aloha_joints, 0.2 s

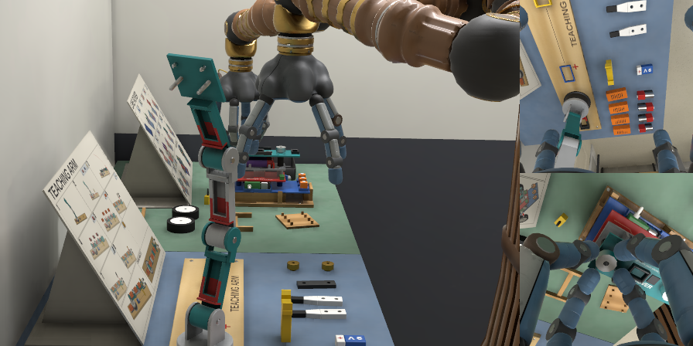R joints -41 91 102 115 -85 -78 117, 598 -350 152, 0 0 -100, -98 20 0, 29, tips 0 -25 179, 25 1 179, 0 25 179, -24 0 179. L joints 75 88 -81 135 95 -97 99, 480 333 287, 0 0 -100, -78 -63 0, 195, tips 0 110 179, 110 0 179, 0 -110 179, -110 0 179. Torso joints 395. Base. Camera 506 1751 652, 2 -96 -27, -100 -2 2
[1.316, 1.538, -1.417, 2.356, 1.654, -1.699, 1.720, 1.00, 0.000, 0.110, 0.179, 0.110, 0.000, 0.179, 0.000, -0.110, 0.179, -0.110, 0.000, 0.179, -0.723, 1.589, 1.784, 2.009, -1.492, -1.369, 2.050, 0.15, 0.000, -0.025, 0.179, 0.025, 0.001, 0.179, 0.000, 0.025, 0.179, -0.024, 0.000, 0.179, 0.395, 0.000, 0.000, 0.000]

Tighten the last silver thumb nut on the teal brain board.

[1.316, 1.539, -1.416, 2.356, 1.655, -1.699, 1.721, 1.00, 0.000, 0.110, 0.179, 0.110, 0.000, 0.179, 0.000, -0.110, 0.179, -0.110, 0.000, 0.179, -0.724, 1.581, 1.777, 2.010, -1.489, -1.378, 1.648, 0.15, 0.000, -0.025, 0.178, 0.024, 0.001, 0.178, 0.000, 0.025, 0.179, -0.024, 0.000, 0.179, 0.395, 0.000, 0.000, 0.000]
